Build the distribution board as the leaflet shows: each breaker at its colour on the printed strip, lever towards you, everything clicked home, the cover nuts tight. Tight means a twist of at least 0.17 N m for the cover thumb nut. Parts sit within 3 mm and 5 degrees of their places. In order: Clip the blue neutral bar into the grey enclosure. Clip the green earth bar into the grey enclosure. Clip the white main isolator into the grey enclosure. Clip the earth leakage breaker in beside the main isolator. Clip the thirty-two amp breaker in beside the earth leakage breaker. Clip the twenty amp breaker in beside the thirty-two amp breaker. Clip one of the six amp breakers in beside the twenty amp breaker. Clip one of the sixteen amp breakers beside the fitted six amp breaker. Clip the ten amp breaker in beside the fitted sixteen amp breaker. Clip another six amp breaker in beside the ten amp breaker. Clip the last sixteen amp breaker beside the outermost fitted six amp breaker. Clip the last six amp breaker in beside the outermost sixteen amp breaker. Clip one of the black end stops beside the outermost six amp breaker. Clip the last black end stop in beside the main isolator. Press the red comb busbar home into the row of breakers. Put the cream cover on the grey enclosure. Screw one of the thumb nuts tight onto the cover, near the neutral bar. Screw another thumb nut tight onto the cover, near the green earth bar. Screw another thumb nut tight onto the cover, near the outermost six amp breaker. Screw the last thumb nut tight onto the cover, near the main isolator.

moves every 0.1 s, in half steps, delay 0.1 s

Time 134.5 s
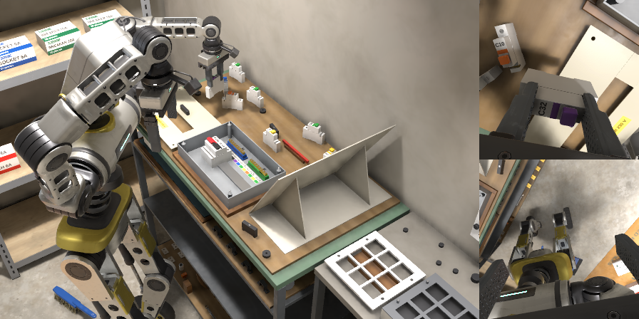C541 R455691493500600500481500402110e402670459 L473777672500600501434501425044e401723673

L515504370498516502500e552524510
L515502370498516500500
L517500372498516500500
L515502372498516502500
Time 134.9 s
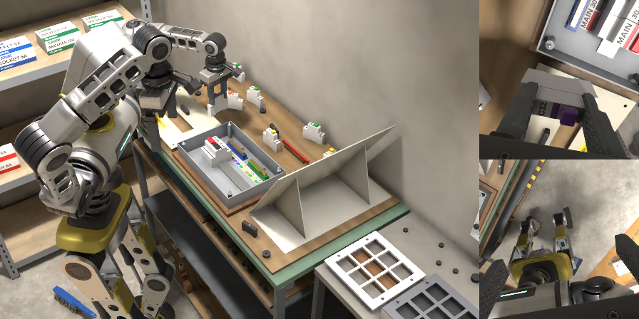C541 R455691494500600500481500402110e402670459 L476777644500600501426501432044e411727675

L515502372498514502500
L515504376498514500500
L513520394498512500500
L511542418498510500500
